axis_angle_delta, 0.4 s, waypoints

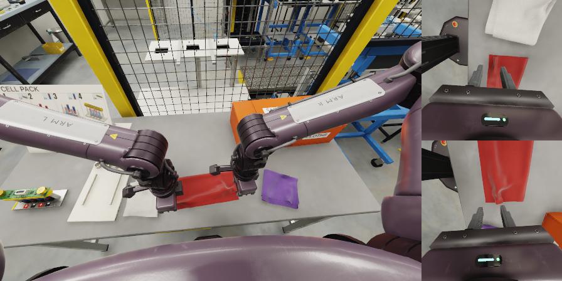R 323 -124 86, 0 0 -100, 100 7 0, 39. L 298 102 86, 0 0 -100, 100 7 0, 39. Base. Head -6 53. Camera 129 -7 626, 60 -6 -80, -10 -100 0

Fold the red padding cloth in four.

right position: 0.0 -0.1 0.1; rotation: -0.44 0.78 0.44 0.1
left position: 0.1 -0.1 0.0; rotation: 0.05 0.15 -0.99 0.5
base: 0.0 0.0 0.0
